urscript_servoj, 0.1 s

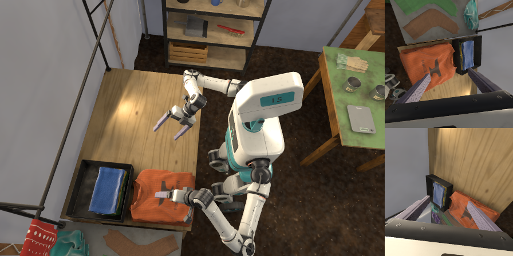R joints 81 26 -54 122 -120 102 172, 482 -35 1099, 62 28 -73, -78 12 -62, 120. L joints 74 68 -36 116 -91 97 123, 471 300 1110, 50 -22 -84, 84 -13 53, 120. Torso joints 337. Base. Camera 452 549 2304, -8 -45 -89, -100 7 6
servoj([1.4171, 0.4523, -0.9425, 2.1362, -2.1031, 1.7792, 3.0050]) # right
rq_move(15) # right
servoj([1.2828, 1.1839, -0.6227, 2.0313, -1.5860, 1.6963, 2.1550]) # left
rq_move(16) # left
set_torso([0.337])
set_base([0.000, 0.000, 0.0000])

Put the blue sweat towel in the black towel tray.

servoj([1.4144, 0.4532, -0.9445, 2.1293, -2.1054, 1.7741, 2.9994]) # right
servoj([1.2818, 1.1787, -0.6266, 2.0247, -1.5920, 1.6959, 2.1522]) # left
set_base([-0.038, 0.000, 0.0002])
